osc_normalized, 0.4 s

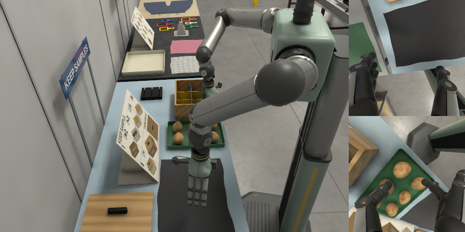R 381 -147 130, -14 9 -99, -86 47 17, 66, tips 0 -43 145, 23 102 130, 0 41 146, -23 102 129. L 348 439 230, 0 0 -100, 0 -100 0, 126, tips 0 76 145, 23 -74 147, 0 -74 147, -23 -74 147. Base. Camera 241 1103 1052, 22 -77 -60, -97 -23 -5

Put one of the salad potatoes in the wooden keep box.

[0.000, 0.008, -0.029, 0.001, -0.015, 0.734, -0.05, 0.000, 0.000, 0.000, 0.000, 0.000, 0.000, 0.000, 0.000, 0.000, 0.000, 0.000, 0.000, 0.000, 0.002, -0.001, 0.000, 0.000, 0.000, -1.00, 0.000, 0.000, 0.000, 0.000, 0.000, 0.000, 0.000, 0.000, 0.000, 0.000, 0.000, 0.000, 0.000, 0.000, 0.000]
